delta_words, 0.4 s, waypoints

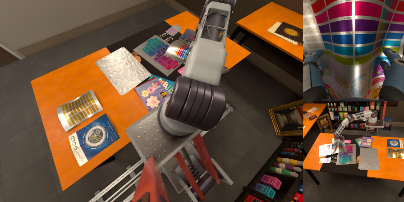R 371 717 787, 0 100 1, 57 -1 82, 126, tips 19 -82 140, 18 80 141, -18 79 142, -18 -81 140. Base. Camera 725, 0 92 40, 100 0 0

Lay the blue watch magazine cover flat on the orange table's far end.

R left 1 down 5 near 4 tipaway 0 close 29t500521510i500476510m500477510r500524511 B500500500
